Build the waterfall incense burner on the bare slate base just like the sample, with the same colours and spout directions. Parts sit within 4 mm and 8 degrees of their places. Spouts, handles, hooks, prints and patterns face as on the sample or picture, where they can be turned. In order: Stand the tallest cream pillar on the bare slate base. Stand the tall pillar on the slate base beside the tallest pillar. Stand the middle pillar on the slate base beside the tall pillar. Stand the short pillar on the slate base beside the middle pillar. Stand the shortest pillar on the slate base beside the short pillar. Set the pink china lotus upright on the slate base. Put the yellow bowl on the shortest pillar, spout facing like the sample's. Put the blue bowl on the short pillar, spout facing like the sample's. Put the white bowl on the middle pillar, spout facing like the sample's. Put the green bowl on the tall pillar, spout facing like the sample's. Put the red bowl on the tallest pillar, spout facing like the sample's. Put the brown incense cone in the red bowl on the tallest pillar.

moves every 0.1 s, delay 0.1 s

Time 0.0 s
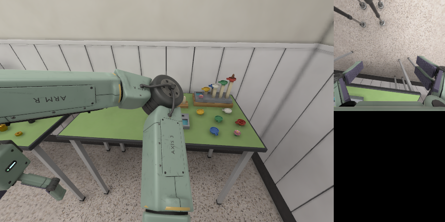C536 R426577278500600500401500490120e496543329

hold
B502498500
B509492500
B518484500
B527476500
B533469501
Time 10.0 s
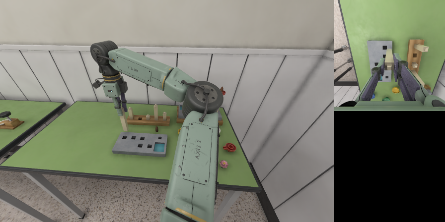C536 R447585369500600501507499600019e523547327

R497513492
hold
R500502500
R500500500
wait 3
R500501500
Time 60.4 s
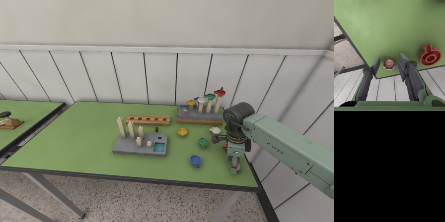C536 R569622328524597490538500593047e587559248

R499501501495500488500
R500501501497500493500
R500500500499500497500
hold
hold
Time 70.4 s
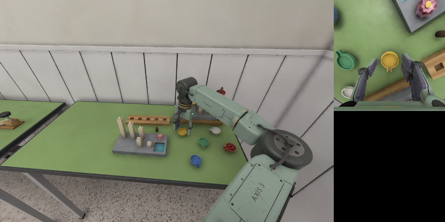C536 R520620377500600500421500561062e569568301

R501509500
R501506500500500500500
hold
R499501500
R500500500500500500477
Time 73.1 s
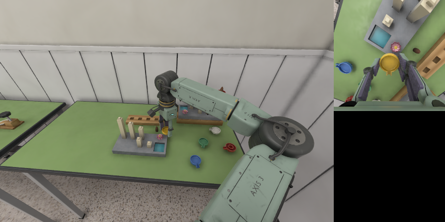C536 R497607362500600500457500590046e565557304

R462495477499527501500
R469501482499525500500
R482507489499516500500
R492510495500508501500
R498507499500503501500
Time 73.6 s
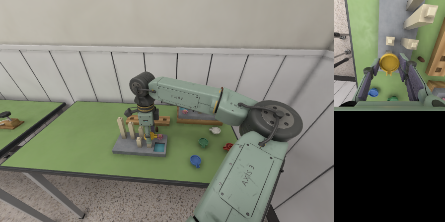C536 R480605352501600500498500600046e558550308

hold
hold
R500500500
hold
R500502500
R500504500
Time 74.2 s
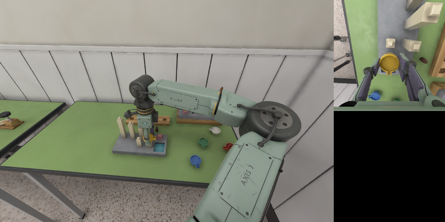C536 R479608351500600500502500600046e558551308

R500505500
R500505500
R500505500
R500505500
R500505500
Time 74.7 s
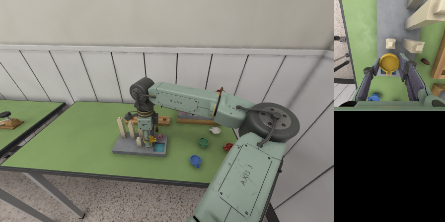C536 R479610351500600500502500600046e558552308

R500505500
hold
hold
R500501499500501500511
hold
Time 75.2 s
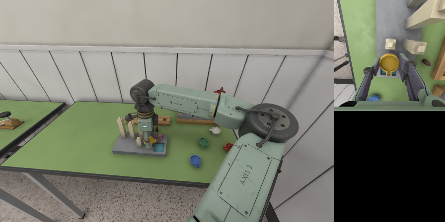C536 R479612351500600500503500600046e558552308

hold
hold
hold
hold
R500493501
R501485500
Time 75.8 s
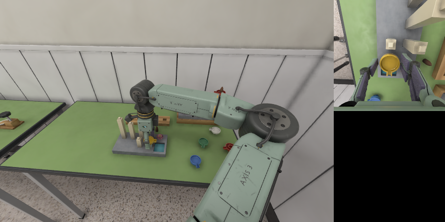C536 R479612351500600500503500600057e559552308

R507477497
R516474495500499500500
R530481490500494500500
R543492486500488500505
R550503483500480500500
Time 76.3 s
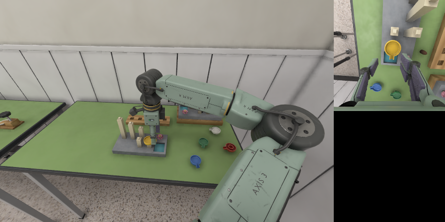C536 R488602348500600500497500600057e563549302

R551509483500473500500
R550512483500470499500
R550514483500469499500e524512456
R549515483499469499500e521510455
R545517484499470499500e518519460
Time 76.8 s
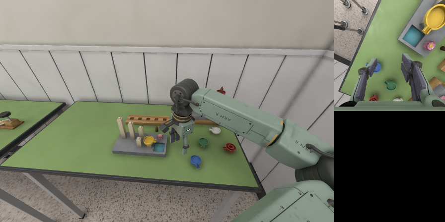C536 R515607339500600501449499586062e580559280

R539520487499470500500e514524467
R529521491500474500500e510522474
R517518495500482499500e505517487
R506514497500491499500
R501508499
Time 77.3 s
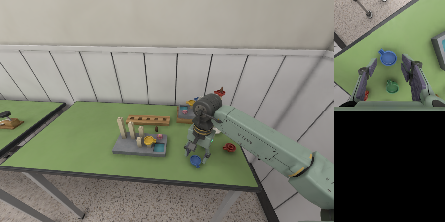C536 R531616334500600500418500557062e586570264

hold
hold
R500504501
R500508501
R500511500
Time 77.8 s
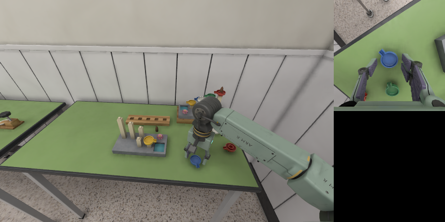C536 R531619334500600500417500556062e587571264

R500511500
R501509500
R500506500
R500503500
hold
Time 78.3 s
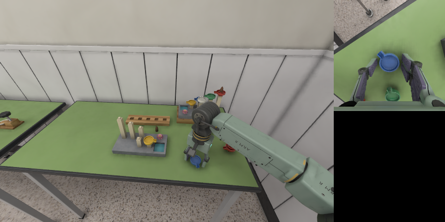C536 R531623334500600500417500556062e587573264

hold
R500500500500500500478
hold
hold
hold
hold
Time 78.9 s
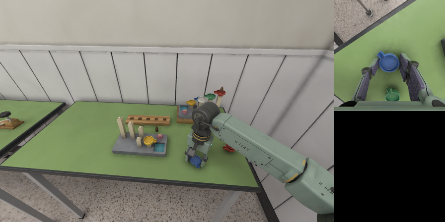C536 R531623334500600500417500556048e587574264

hold
hold
R500500500500500500493
hold
R500500500500500500504
hold
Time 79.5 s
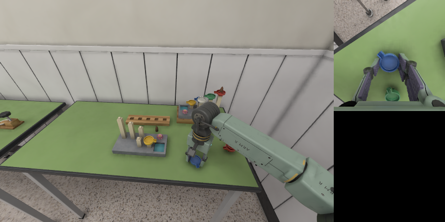C536 R531623334500600500417500556046e587574264

hold
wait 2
R500494500
R497486501500499500500
R488478504500496500500
R478473507500491500500e492473520
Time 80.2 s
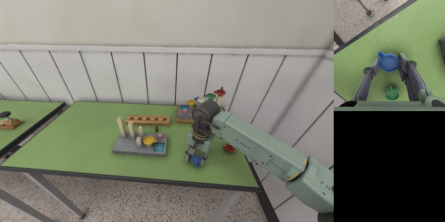C536 R530621334500600500417500556046e587572264

R467473510500483500500e488466527
R459476511500476500500e484475536
R454480513500471500500e482488543
R452483514500470500500e478491546
R451485514500469501500
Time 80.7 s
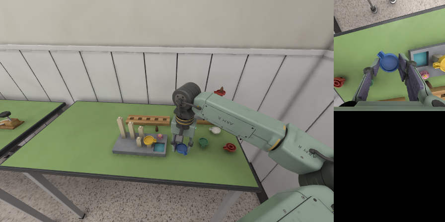C536 R513608339500600500403500525046e580560281

R453486514500470501500
R452486514500470501500
R452487514500470500500
R453489514501470500500
R454492514501470500500
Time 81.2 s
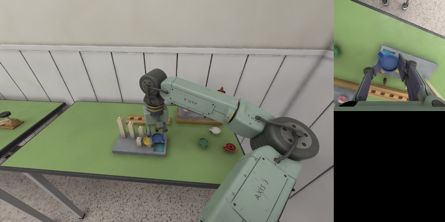C536 R487600347500600499405500469046e564557304

R461498511500475500500
R469503509500479501500
R481507506500486501500
R492509503501494501500
R498507500
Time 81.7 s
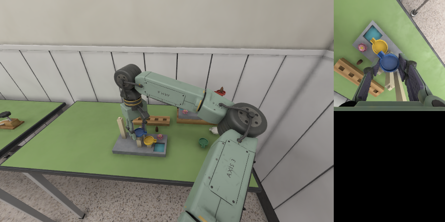C536 R468600352500600499426500432046e549558318

R500502500500500500500
R500500500
hold
hold
R500502500
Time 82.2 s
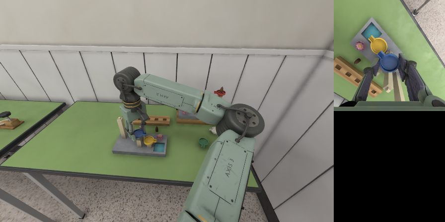C536 R467601352500600500427500431046e549559318

R499504500500499500500
R499505500
R500505500
R500505500
R500505500
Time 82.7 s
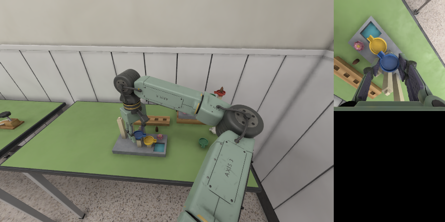C536 R467604352500600500428500431046e549560318

R500505500
R500505500
hold
R500501500
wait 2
R500501500500500500511
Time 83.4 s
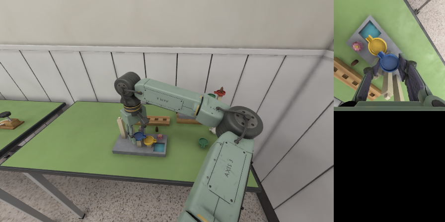C536 R467606352500600500428500431046e549561319

hold
hold
hold
hold
hold
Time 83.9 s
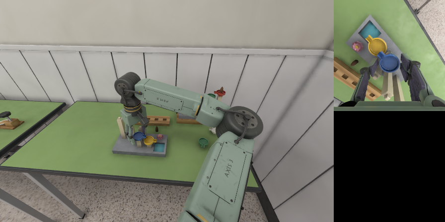C536 R467606352500600500428500431057e549562319

R500493500
R501485500
R506480502
R511479503500501500500
R518483505500503500500
R523489506500506500500
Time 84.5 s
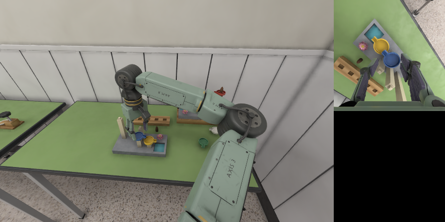C536 R470598353500600500427500431057e550558317

R527495508500512500500
R527498508500519500505
R527500507500526500500
R527501507500533500500
R527502507500539500500
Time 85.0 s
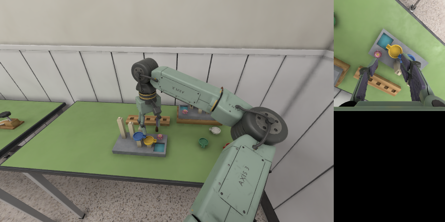C536 R483595357500600500411500454061e558557310

R527503507500543499500e512489483
R527504507500547499500e511488483
R527504507500549500500e510489483
R527505508500548500500
R527505508500548500500
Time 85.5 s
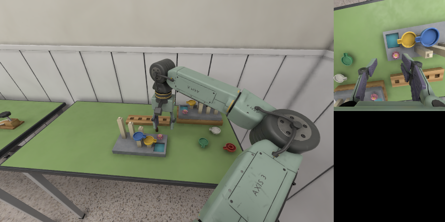C536 R497597360500600500405500532062e564552302

R526505507500548500500
R526505506500548500500
R527505507500549500500
R528506508500549500500
R527505508500549500500
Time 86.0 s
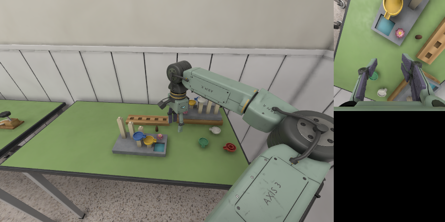C536 R512599364500600500466500594062e568547294

R526505507500549499500e507504493
R526505507500549499500e507506494
R526506507500548500500
R528506507500549500500
R527505507501549499500e504501494
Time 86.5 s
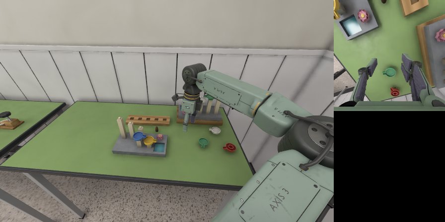C536 R526603368500600499552501585062e571548290

R527505507500549499500e505508497
R527506507500549500500
R527507507500549500500
R526506507500549499500
R525506508500548499500
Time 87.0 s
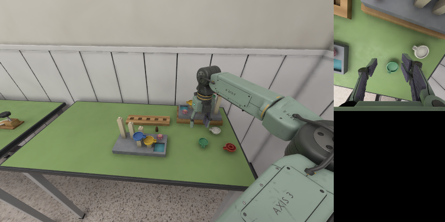C536 R541606372500600500599500512062e572548288

R526506508501547500500e501500499
R527507507501547500500e505512500
R526508507500543500500e504512501
R525510507500536499500e501506502
R525510507500530499500
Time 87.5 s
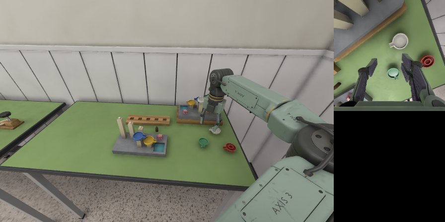C536 R554609376499600500574500433062e573551288

R524512506500523500500
R522514506500516500500
R514514504500509499500
R507512502500504499500
R502507501
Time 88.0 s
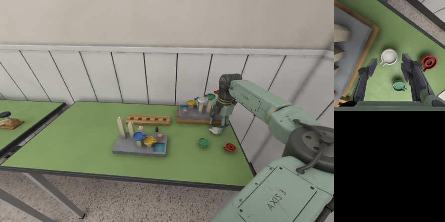C536 R566616379500600499543500410062e573554290

hold
R500500500
hold
hold
R500504500
R500508500
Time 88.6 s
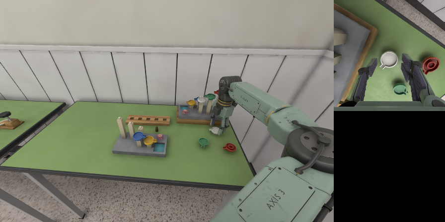C536 R566618380500600500542500409062e574554290

R500511500
R500511500
R500509500
R500505500
R499502500
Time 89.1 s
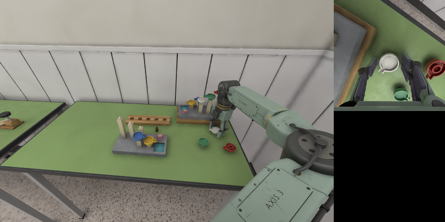C536 R567623380500600499542499409062e574557290

hold
R500500500501500500478
R500500500
hold
R500500500
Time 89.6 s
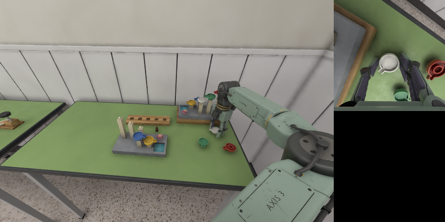C536 R566623380500600500542500409052e575557290

hold
hold
hold
R500500500500500500493
hold
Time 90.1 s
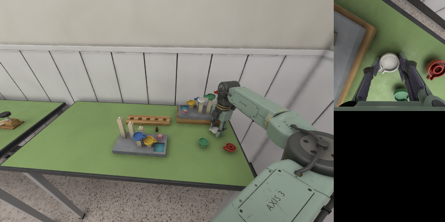C536 R566623380500600500542500409046e575557289

R500500500500500500504
hold
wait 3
R498493500
R494486499500499500500
R481478497500496500500
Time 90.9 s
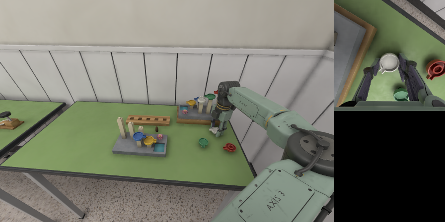C536 R566623380500600500542500409046e574556289

R467476494499492500500
R456477493499485500500
R450479493500479500500
R448482492500474501500
R447484491499470501500
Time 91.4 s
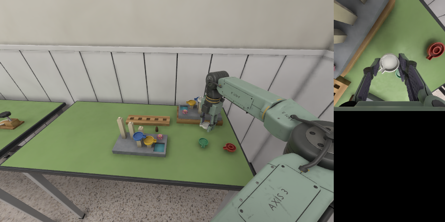C536 R548611377501600501560500420046e572549289

R447485491499469501500
R446484492500469500500
R447484492500469500500
R448485492500469500500
R446485492500468501500
